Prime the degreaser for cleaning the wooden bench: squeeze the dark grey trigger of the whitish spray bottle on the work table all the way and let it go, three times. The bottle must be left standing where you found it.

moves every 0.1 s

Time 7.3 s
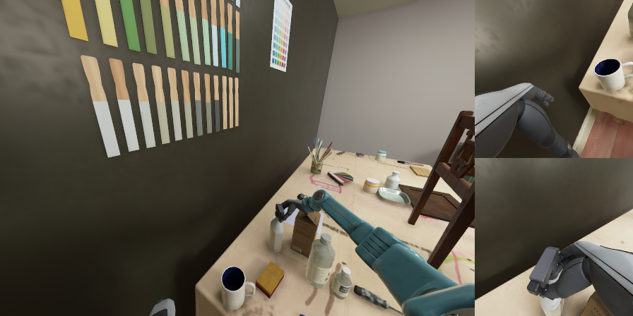C522 R552639402434574487498516599041t514523627i522580626m504578625e587589314 L465630293500600500551500414096t515512623i521394624m504394625e407569256

hold
hold
hold
hold
Rt500483498i500513500m500516500
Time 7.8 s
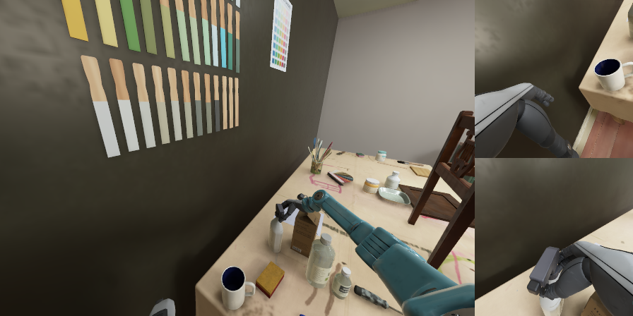C522 R552639402434574487498516599041t514523627i522580626m504577625e587589314 L465630293500600500551500414096t515512623i521394624m504394625e407569256

Rt503468496i500519499m500519501
Rt509465495i500520498m501520501
Rt507472494i500517497m500517499
R500500500t500484496i500502500m500504499
Rt494494498i500494501m500497499
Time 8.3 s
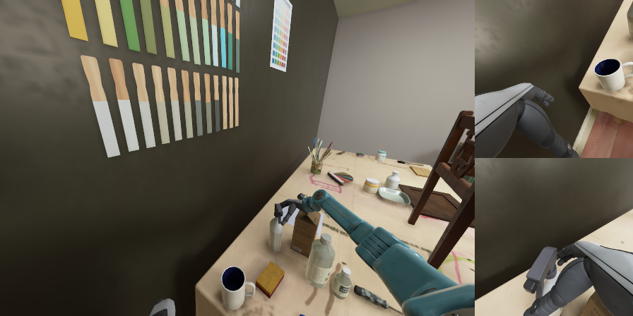C522 R552639402434574487498516599096t522482621i522604624m504601626e587589314 L465630293500600500551500414096t515512623i521394624m504394625e407569256

Rt494502501i500491502
Rt496505502m500496500
Ri500498500
Rt499503501
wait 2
Rt500501500
hold
R500501500
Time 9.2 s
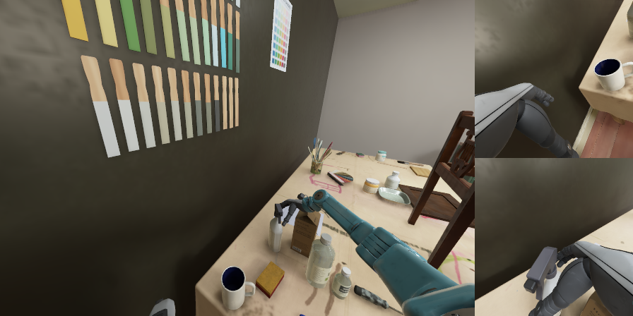C522 R552639402434574487498516599093t515487623i522595625m504595625e588589314 L465630293500600500551500414096t515512623i521394624m504394625e407569256

hold
hold
hold
R498500500500501500500
R496499500500502500500
R497499500500502500500
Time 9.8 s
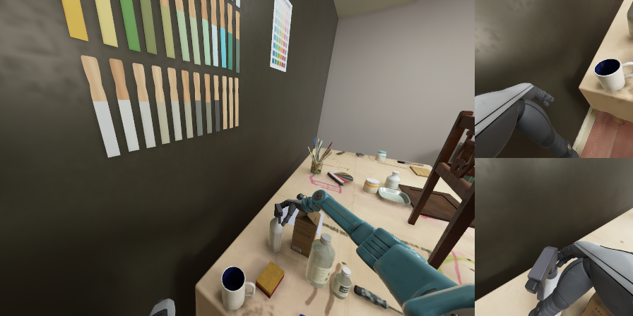C522 R552639402433574487499516599093t515487622i522595625m504595625e588589313 L465630293500600500551500414096t515512623i521394624m504394625e407569256

hold
hold
hold
Rt500521502i499485500m500485500
Rt499532503i499482500m500483500
Rt499538502i500484500m500484500
